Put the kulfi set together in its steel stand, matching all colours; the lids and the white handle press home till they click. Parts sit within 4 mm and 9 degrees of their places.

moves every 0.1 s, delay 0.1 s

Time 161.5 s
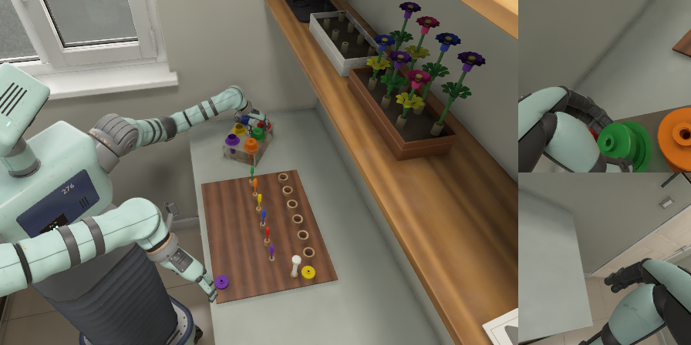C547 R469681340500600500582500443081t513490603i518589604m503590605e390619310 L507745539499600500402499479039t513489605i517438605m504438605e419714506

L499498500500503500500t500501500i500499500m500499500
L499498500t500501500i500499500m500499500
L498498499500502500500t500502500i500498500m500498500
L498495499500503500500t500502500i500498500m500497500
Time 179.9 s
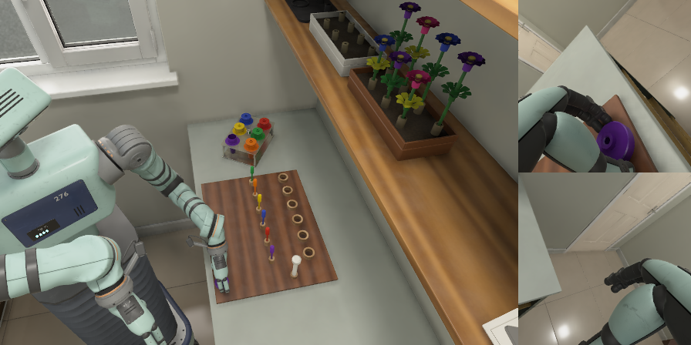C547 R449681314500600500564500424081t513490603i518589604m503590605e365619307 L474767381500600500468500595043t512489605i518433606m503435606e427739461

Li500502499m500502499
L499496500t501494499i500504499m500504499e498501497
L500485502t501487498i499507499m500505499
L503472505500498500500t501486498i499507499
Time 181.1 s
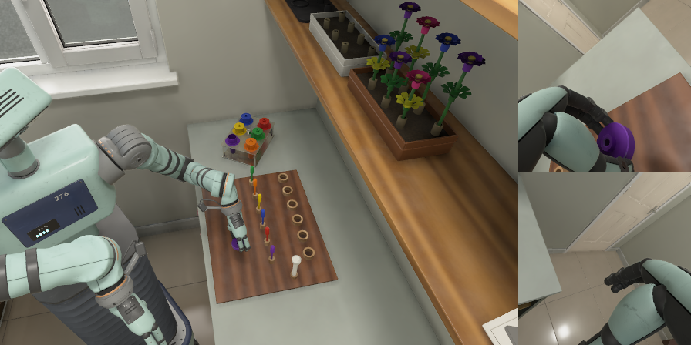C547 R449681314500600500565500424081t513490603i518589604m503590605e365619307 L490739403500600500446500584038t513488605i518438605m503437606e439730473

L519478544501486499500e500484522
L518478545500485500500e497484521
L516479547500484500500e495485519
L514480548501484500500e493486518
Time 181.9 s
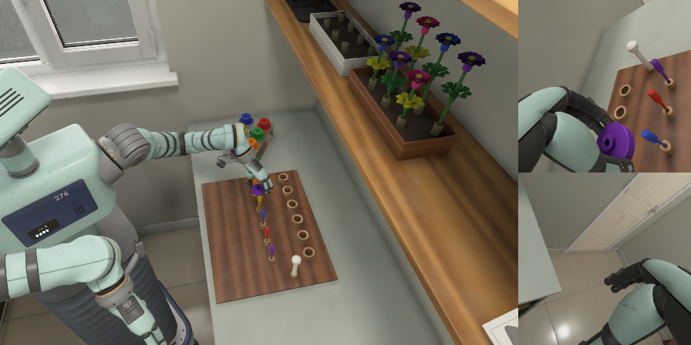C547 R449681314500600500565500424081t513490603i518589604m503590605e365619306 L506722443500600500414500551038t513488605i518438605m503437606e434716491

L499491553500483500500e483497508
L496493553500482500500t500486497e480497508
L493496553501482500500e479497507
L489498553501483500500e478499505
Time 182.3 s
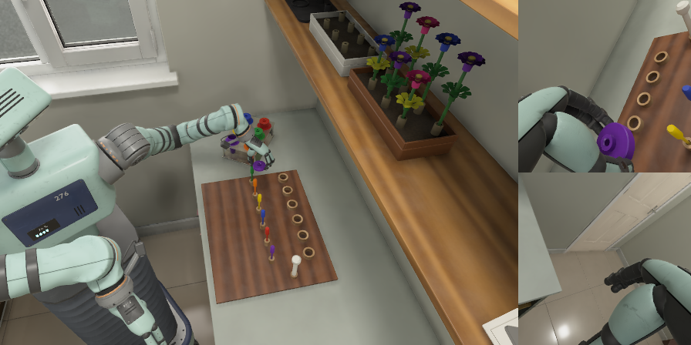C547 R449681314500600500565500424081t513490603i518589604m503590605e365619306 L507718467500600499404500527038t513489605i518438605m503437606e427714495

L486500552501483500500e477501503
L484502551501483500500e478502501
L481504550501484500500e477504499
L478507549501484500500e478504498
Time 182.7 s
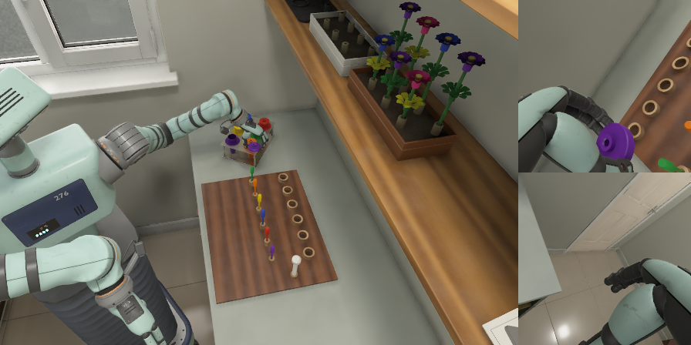C547 R449681314500600500564500424081t513490603i518589604m503590605e365619306 L502718490500600499400500501038t512489604i518438605m503438606e417713497

L476508548501484500500e478504497
L474510547501485500500e480505495
L472512546501485501500e481506494
L472513543501486501500e483506493
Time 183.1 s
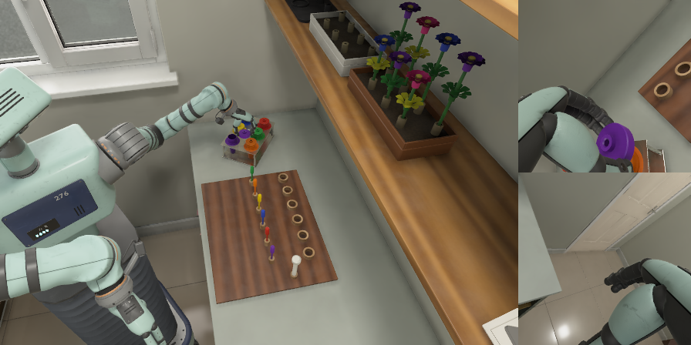C547 R449681315500600500564500424081t513490603i518589604m503590605e365619306 L493722511501600500402501478038t512489604i518438605m503438606e408715496

L473517539501487500500e486509490
L476522533500489500500e488511488
L484525519500494501500e493512488
L492523507501497501500
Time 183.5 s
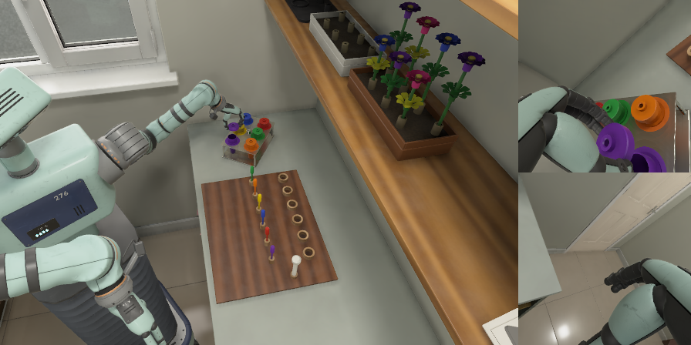C547 R449681315500600500564500424081t513490603i518589604m503590605e365619306 L482729529501600499409500460038t512489604i518438605m503438606e401718493

L497514501
hold
hold
hold
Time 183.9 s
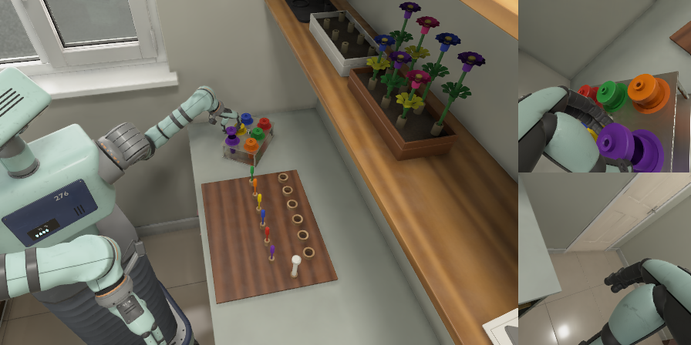C547 R449681315500600500564500424081t513490603i518589604m503590605e365619306 L480736531500600500410500457038t512489604i518438605m503438606e400721489

L500508500503500500500
L501516500505500501500
L501515499
L500511499
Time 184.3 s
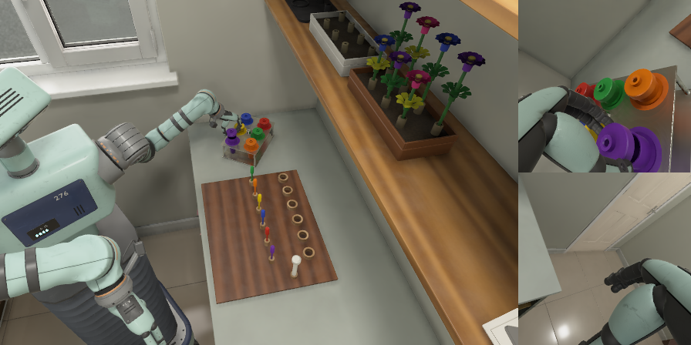C547 R449681315500600500564500424081t513490603i518589604m503590605e365619306 L480740531499600504410501457038t512489604i518438605m503438606e400724487

L499508499
L499505499
L499502500
hold
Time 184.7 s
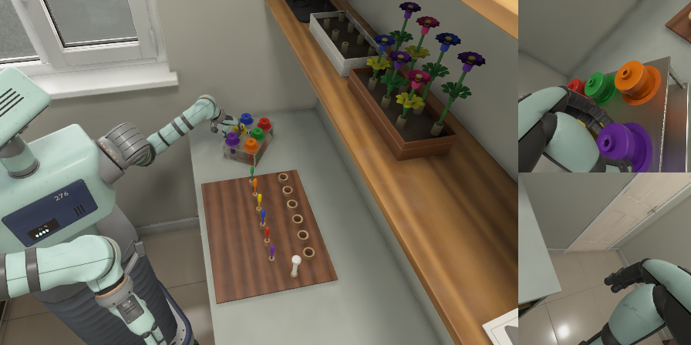C547 R449681315500600500565500424081t513490603i518589604m503590605e365619306 L480745531499600504410501457038t512489604i518438605m503438606e400725485

hold
L499498499500501500500t500488499i499506499m501505498
L499498499500502500500t500496500i500502500m500502500
L499498500500503500500t500501500i500499500m500499500
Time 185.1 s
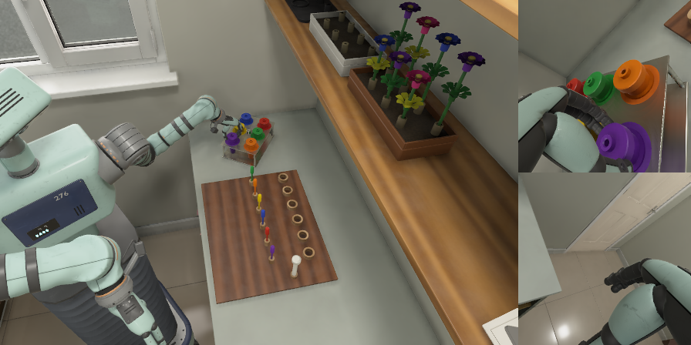C547 R449681315500600500564500424081t513490603i518589604m503590605e365619306 L480745531499600504409501458039t512489604i518438605m503438605e400725485

L499498500500503500500t500501500i500499500m500498500
L499498499500503500500t500501500i500498500m500498500
L499496499t500502500i500498500m500497500
L499487499500501500500t500505500i500493500m500493500e502497503
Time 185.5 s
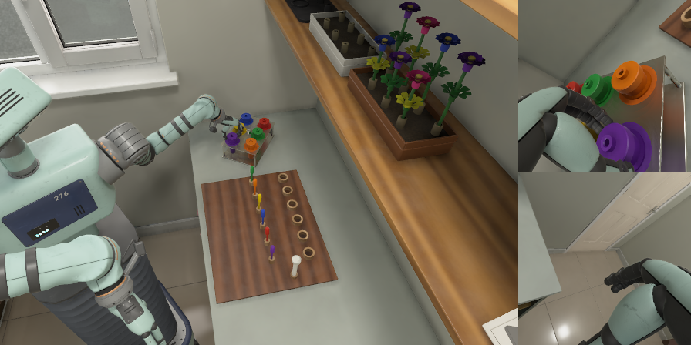C547 R449681315500600500564500424081t513490603i518589604m503590605e365619306 L480745531499600504407501462043t512491604i518436606m503435606e400725486

L501477497t500505500i500492500m500492500e502494507
L505475487500501500500t501502500e502494508
L509478475e504497505
L515483464499501499500e507500501
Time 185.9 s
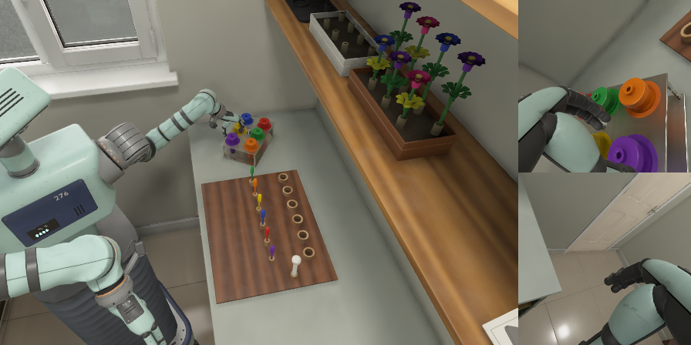C547 R449681315500600500564500424081t513490603i518589604m503590605e365619306 L482736527499600504407501463055t512495604i518428606m503428606e401723488

L519488457498502499500t500499500e511503498
L519492454498502500500e514505497
L519494454498502500500e516505497
L520494454e518505497
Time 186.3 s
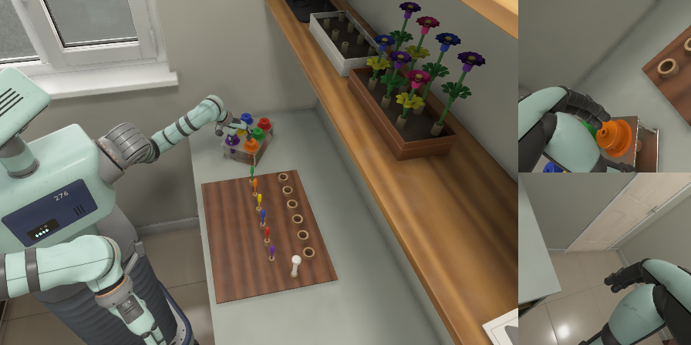C547 R449681315500600500564500424081t513490603i518589604m503590605e365619306 L490732508499600503406500465054t513494604i518428606m503427606e405724488

L519496455498502500500e520506495
L517501459e519508491
L514506465499501499500e515510489
L508512478499501499500e506510488
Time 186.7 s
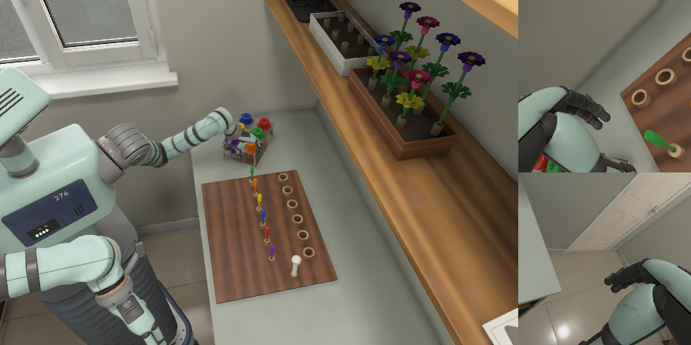C547 R449681314500600500564500424081t513490603i518589604m503590605e365619307 L498732489500600501406500467054t513494604i518428606m503427606e413726485

L502515491e499509489
L500510497
hold
hold
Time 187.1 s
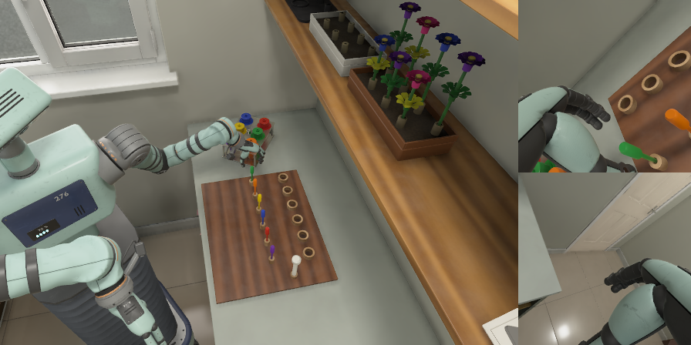C547 R449681314500600500564500424081t513490603i518589604m503590605e365619307 L500738485500600500405500468054t513494604i518428606m503427606e414730481

hold
L499509501t500496500i500502499m500503499
L499519502t500491500i500508499m500509499
L499518501t500487500i500512500m500512500
L499513500t500489500i500511500m500511500
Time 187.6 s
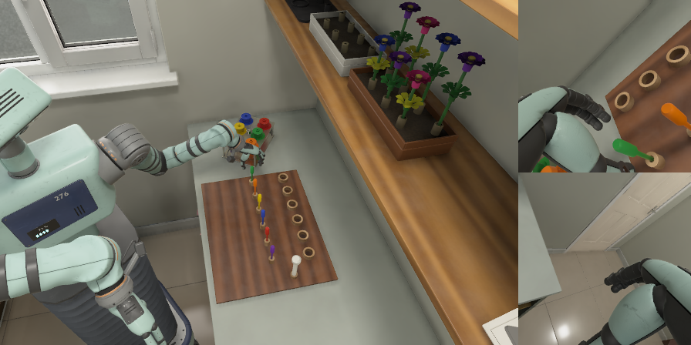C547 R449681314500600500564500424081t513490603i518589604m503590605e365619307 L500742485500600500405500468048t513491604i518431605m503430605e412731479

L499506500t500497500i500502500m501500500
Li500501500m500502500
Lt500501500
Lt500496500i500504500m500504500
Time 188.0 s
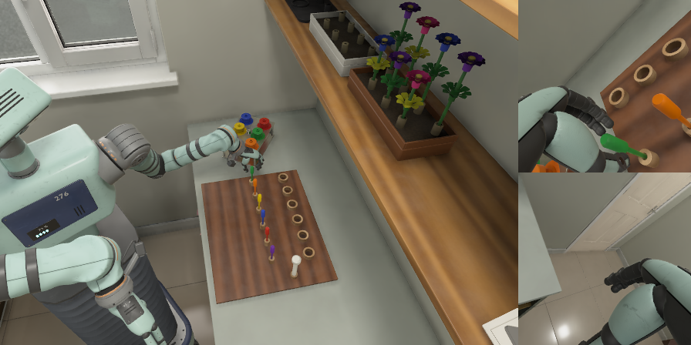C547 R449681314500600500564500424081t513490603i518589604m503590605e365619307 L500746485500600500405500468032t513483604i518438605m504437605e411733477

Lt500498500i500502500
Lt500497500
L499499500t500493498i500504499m500503499
Lt500495500i500505500m500505500
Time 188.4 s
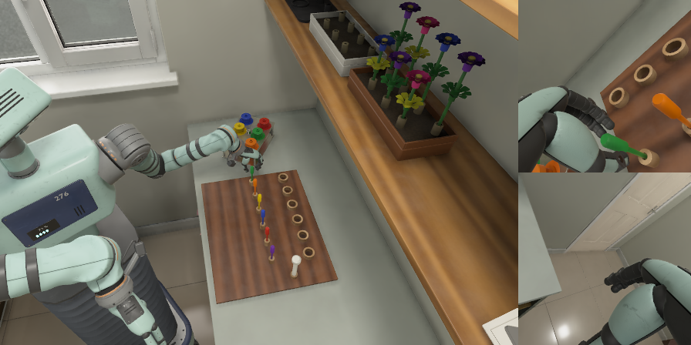C547 R449681314500600500564500424081t513490603i518589604m503590605e365619307 L500746485500600500405500468027t513480604i518441605m504441605e411733477

L498499500t500491500i500510500m500510500
L498499500t500501500i500499500m500500501
Lt500494499i500503499m500502499
Lt500498500i500503500m500504500
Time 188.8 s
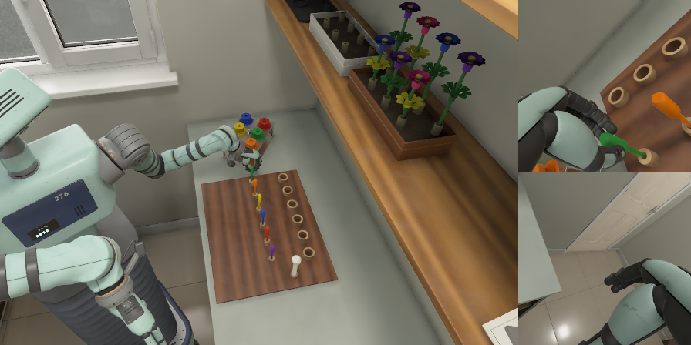C547 R449681314500600500564500424081t513490603i518589604m503590605e365619307 L500747485500600500405500468015t513474604i518447605m504447605e411733477

Li500503501m500505500
Lt500498501i500502501m500504500
Lt499500500i499500500m500500499
Lt500495498i500503498m500501499
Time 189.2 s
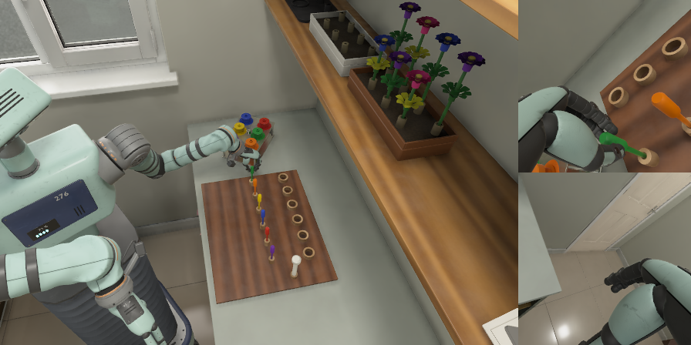C547 R449681314500600500564500424081t513490603i518589604m503590605e365619307 L500746485500600500405500468009t513472605i518449606m504451605e411733477

L499496500t501493497i500504498m500502499
L499486500
L499474501t501493498i500504499m500503499
L499466504
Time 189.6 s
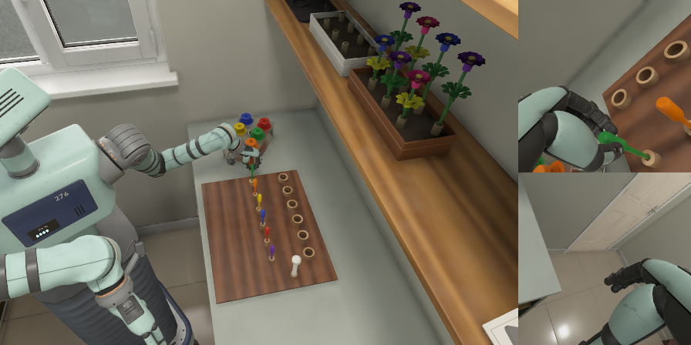C547 R449681314500600500564500424081t513490603i518589604m503590605e365619307 L500743485500600500405500468007t513470603i518450605m504450605e412732478

L500464511500498500500e514486517
L501465523500496500500e515483519
L503468534500494500500e513480521
L503471540500493500500e512479520
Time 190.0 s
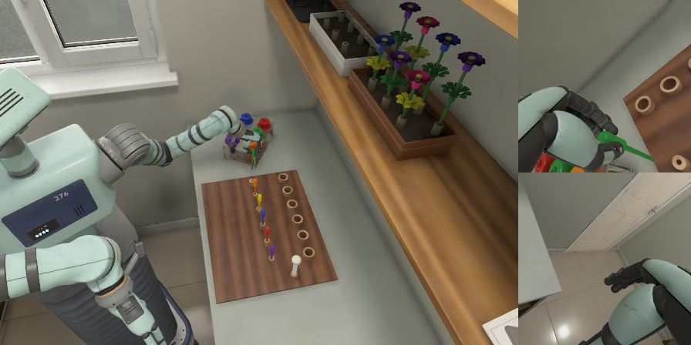C547 R449681314500600500564500424081t513490603i518589604m503590605e365619307 L501728493500600500407500464007t513470603i518450605m503451605e417726486

L503473543500493500500t500493498i499505499m500504499e511479518
L504474543500493500500t500492497i499506498e511480517
L504474543501492500500t500491497m500504498e512480515
L503475544501492499500i499506498m500504498
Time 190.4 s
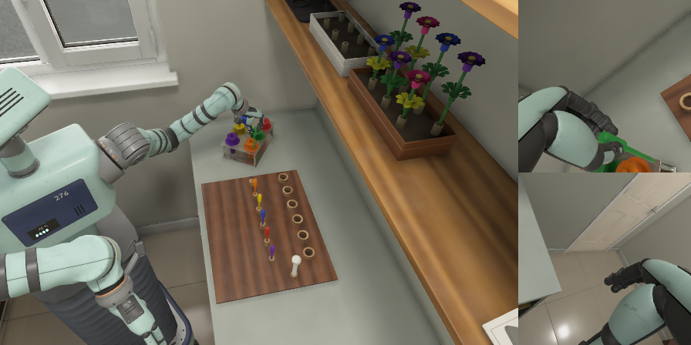C547 R449681315500600500564500424081t513490603i518589604m503590605e365619306 L504717511500600499411499454006t513470603i518451605m503451605e423716494

L503476544501492499500
L504477544501492500500
L504480543501493500500
L503488536501494500500
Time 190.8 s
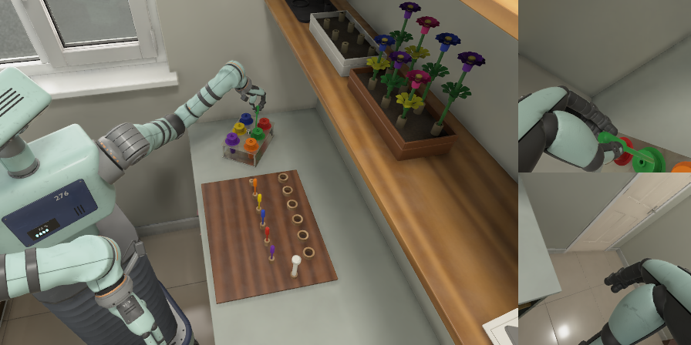C547 R449681315500600500564500424081t513490603i518589604m503590605e365619306 L506707531500600499417499444006t513470603i517451605m503451605e428706500

L501497528501495500500
L500508517501497499500
L499514506
L499510501501499500500
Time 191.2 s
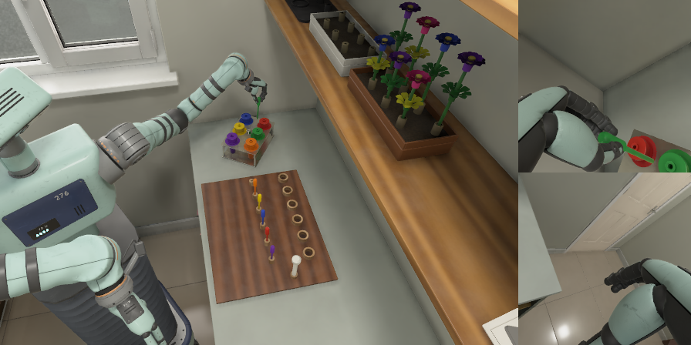C547 R449681315500600500564500424081t513490603i518589604m503590605e365619306 L508708541500600499420500440006t513470603i517451605m503451605e432701502

hold
hold
L498500498501500499500
L496510494503500497500
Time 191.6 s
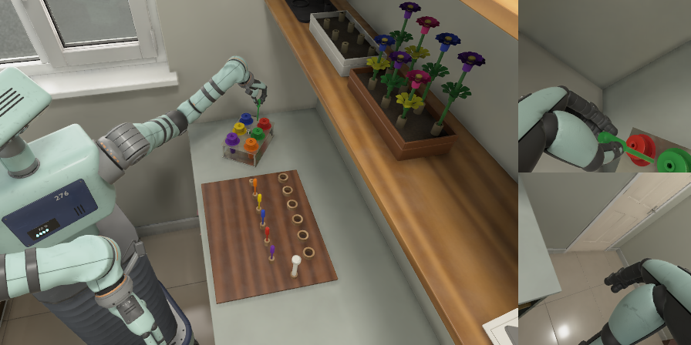C547 R449681315500600500564500424081t513490603i518589604m503590605e365619306 L508710541500600500421500439006t513470603i517451605m503451605e431703501

L494519490505500495500
L495520493504500496500
L497516497e496515491
L499513499
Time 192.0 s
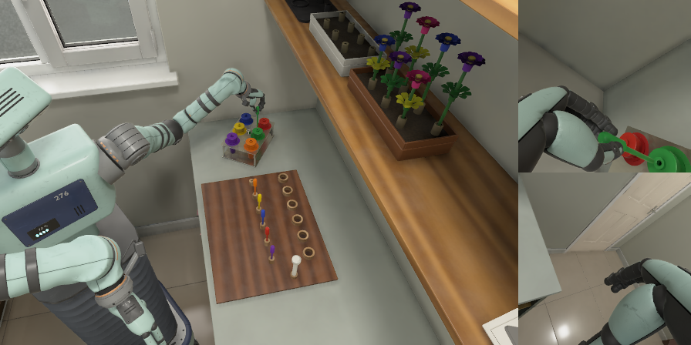C547 R449681314500600500564500424081t513490603i518589604m503590605e365619306 L506718539505600505421508439006t513470603i517451605m503451605e426710498

L500510500
hold
L498500500
hold
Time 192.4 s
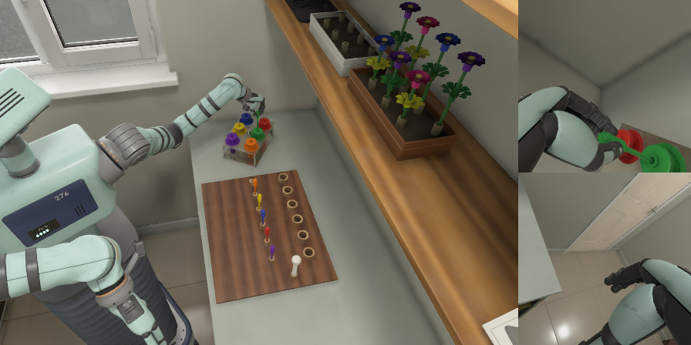C547 R449681315500600500564500424081t513490603i518589604m503590605e365619306 L506722539505600505421507439006t513470603i517451605m503451605e426713496

hold
L499514499
L499531500
L499535500
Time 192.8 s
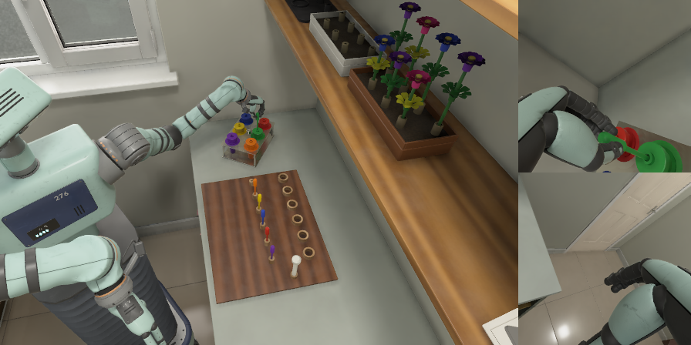C547 R449681314500600500564500424081t513490603i518589604m503590605e365619306 L506727539505600505421507439006t513470603i517451605m503451605e425715495

L499530500
L499518500
hold
Lt499491497m501504498
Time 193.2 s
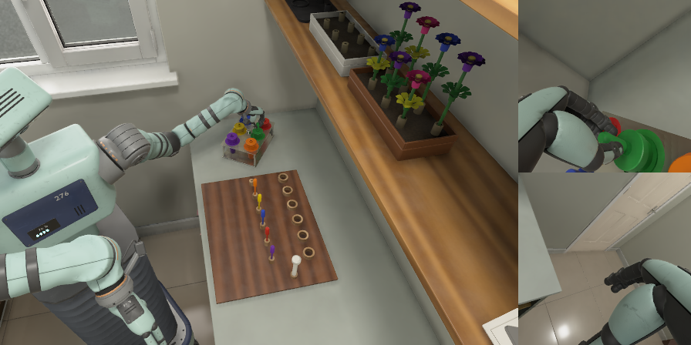C547 R449681315500600500564500424081t513490603i518589604m503590605e365619306 L506738539505600505421507439006t513470603i517451605m503451605e423719492

L498498499
Lt499493498i500505499m501503499
Lt500498500i500502500m500501500
L499499500t501500500i500499500m499500500
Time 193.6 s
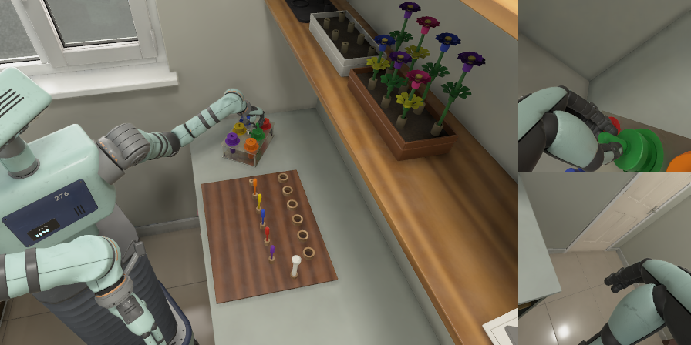C547 R449681314500600500564500424081t513490603i518589604m503590605e365619306 L506738539505600505421507439007t512470604i517451605m503451605e423719492

Lt501501500i500498500m499499500
Lt500502500i500498500m500498500
L499498500t500502500i500497500m500497500
L499496500t500506500i500494500m500493500
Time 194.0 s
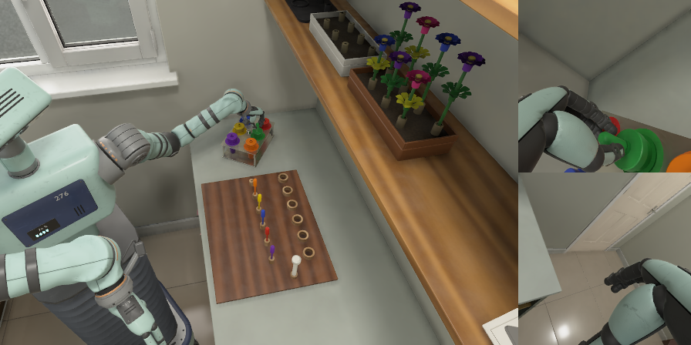C547 R449681314500600500564500424081t513490603i518589604m503590605e365619306 L506738539505600505421507439011t513472604i518449605m503449605e423719492

L499486500499500501500i500494500m500493500
L500478501497500503500t500505500
L505481506496500503500m501498500
L510488510497500503500i500499500
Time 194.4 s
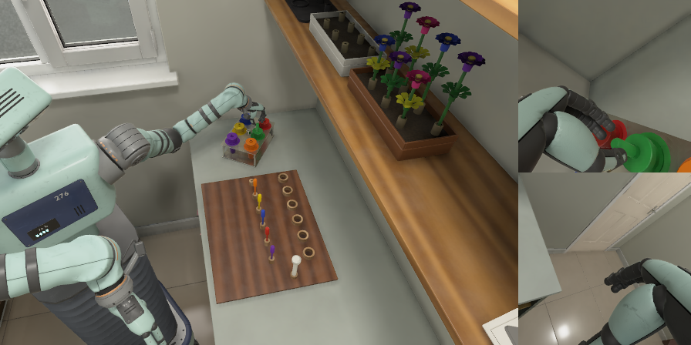C547 R449681315500600500564500424081t513490603i518589604m503590605e365619306 L507732539502600502421503439022t513478604i518443605m503442605e425717494

L509496509t500501501
L505502506500500501500
L501506503
L499509500
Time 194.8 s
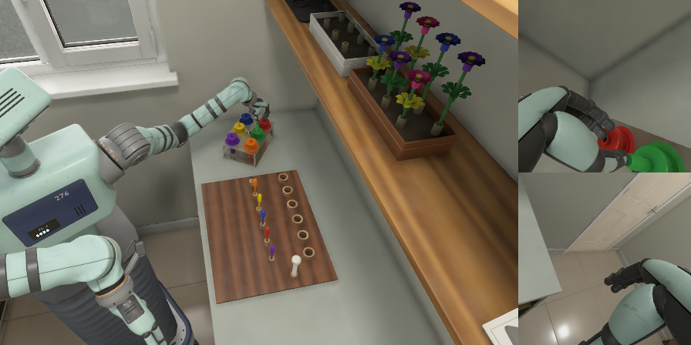C547 R449681315500600500565500424081t513490603i518589604m503590605e365619306 L510732543500600500421500439024t513479605i518442605m504442605e430712496

L498511500t500501500
L498514501
L499515502
L500514502t500505501
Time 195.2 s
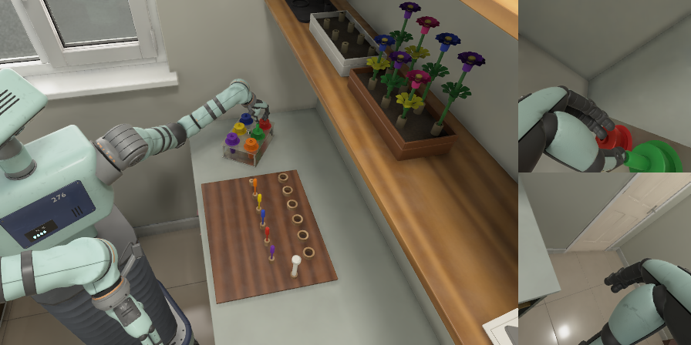C547 R448681313500600500564500424081t513490603i518589604m503590605e365619307 L510733542500600500421500439021t513475603i518442605m504442605e431712496

L501510503t500507502
L501504503500500500500t500508502
L501499502t500508502
L500494501
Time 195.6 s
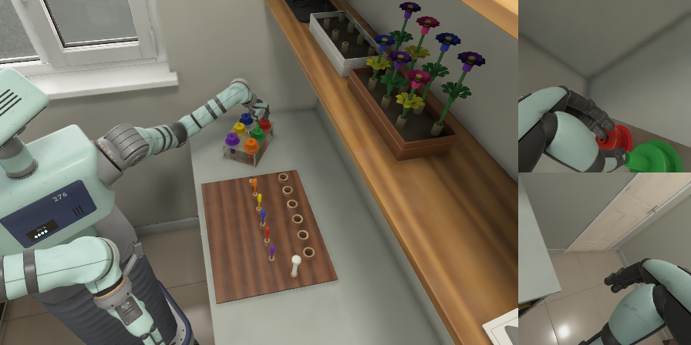C547 R449681314500600500564500424081t513490603i518589604m503590605e365619307 L510733542499600500421499439023t513478604i518442605m504442605e431712496

L498494500t500505501
L497495498t500501500
L497496498t500498500
Lt500497500
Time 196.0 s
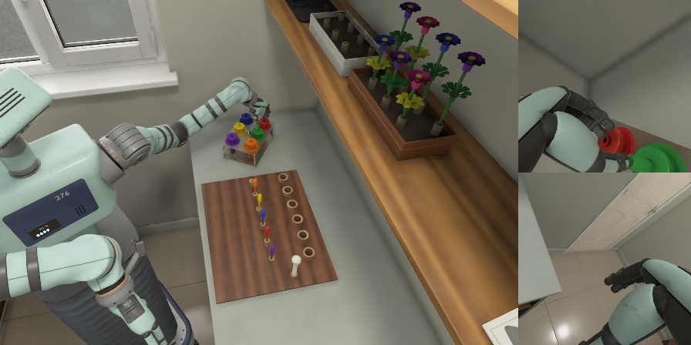C547 R449681315500600500564500424081t513490603i518589604m503590605e365619306 L510732543500600500421500439028t513483605i518442605m504442605e430712496

L499497499t500500499i500497500m500497500
L499490492500502500500t500504500i500494500m500494500
L498484482500504500500
L496486467500506500500t500503500e495510494
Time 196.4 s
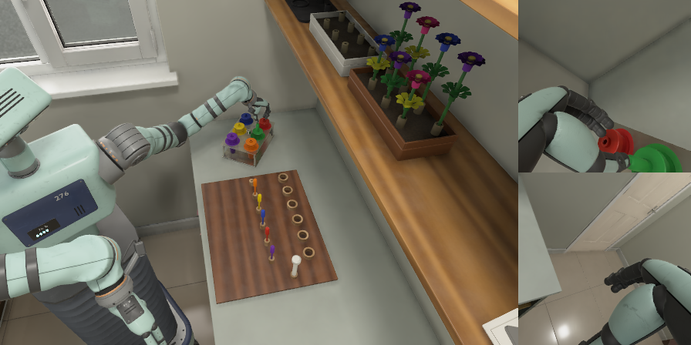C547 R449681315500600500564500424081t513490603i518589604m503590605e365619306 L510729540500600500419500441032t513483605i518438605m504438605e430712496

L494491453500508500500
L494496447499510500500
L495499445499511500500
L495500445499511500500
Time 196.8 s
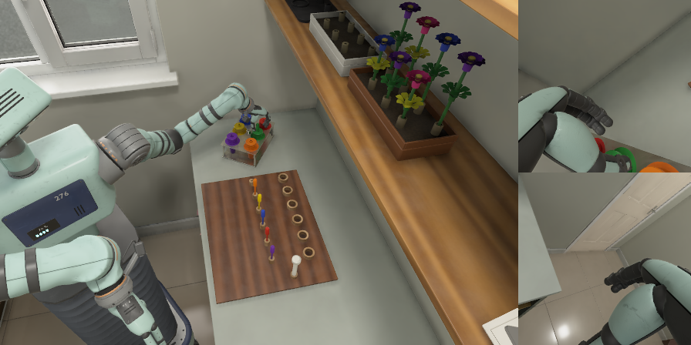C547 R449681314500600500564500424081t513490603i518589604m503590605e365619306 L508727520500600501413501452036t513485605i518436605m504436605e426717493

L494501446499511501500
L494502445499511501500e496512488
L495503445499510500500
L495503445499510500500
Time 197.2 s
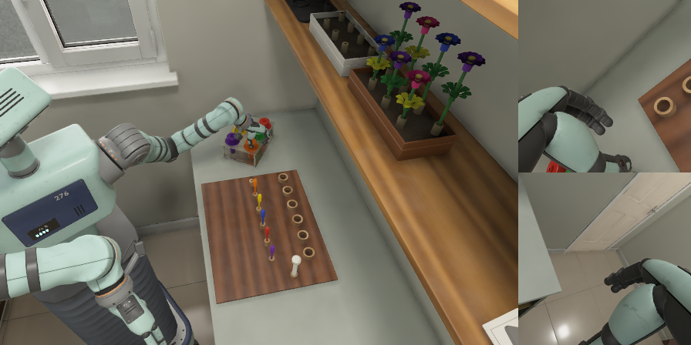C547 R449681315500600500564500424081t513490603i518589604m503590605e365619306 L506728496500600501406501466036t513485605i518436605m504436605e422723488

L494504446499511500500
L495508449499510500500
L495513454499509501500
L496517470499506501500e496513484
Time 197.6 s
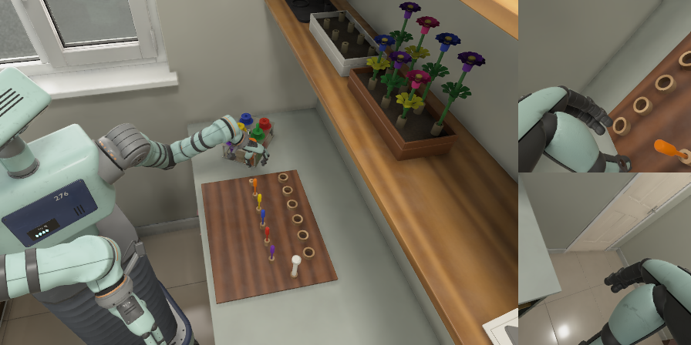C547 R449681314500600500564500424081t513490603i518589604m503590605e365619306 L504731474501600501402501480036t513485605i518436605m504436605e421727483

L498518486499503500500e493512484
L499511495e495507491
L498503499
hold
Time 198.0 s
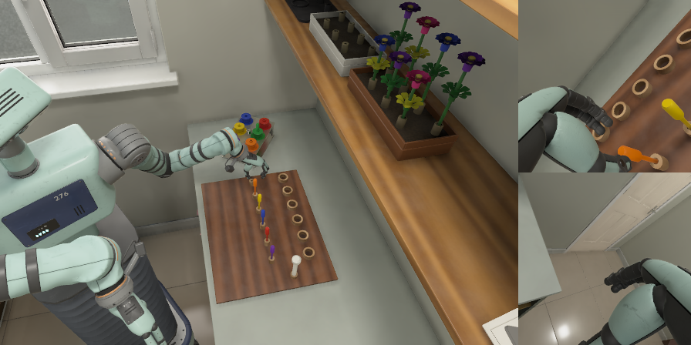C547 R449681314500600500564500424081t513490603i518589604m503590605e365619307 L503737468500600500401500484036t513485605i518436605m504436605e419732478

hold
L499503503t500496500i500503500m500503500
L498508505t500494500i500505500m500505500
L498513503t500495500i500505500m500505500
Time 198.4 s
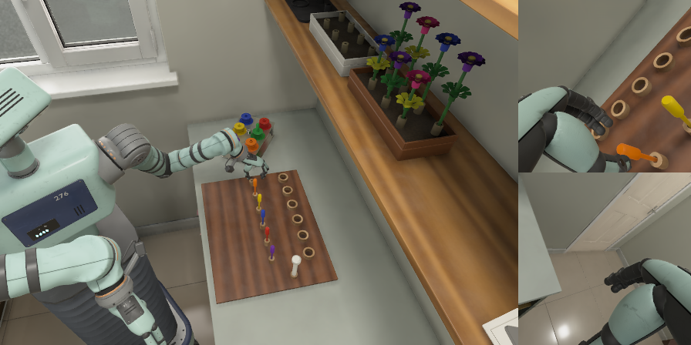C547 R449681314500600500564500424081t513490603i518589604m503590605e365619307 L503739468500600500401500484033t513484605i518438605m504438605e418732477

L498516501t500496500i500502500m500501500
L498513500t500499500i500502500m500501500
L499508500i500501500m500501500
L499503500
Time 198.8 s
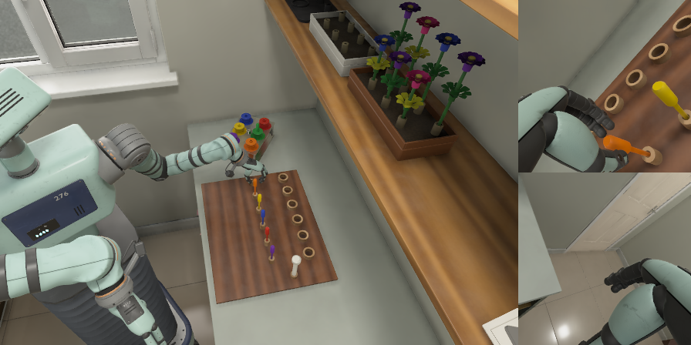C547 R449681314500600500564500424081t513490603i518589604m503590605e365619306 L503745469500600500401500484026t513479605i518441605m504441605e415734475

hold
hold
L499499500t500497500i500503500m500503500
Lt500491500i500508500m500508500
L498499500t500498500i500501500m500501500
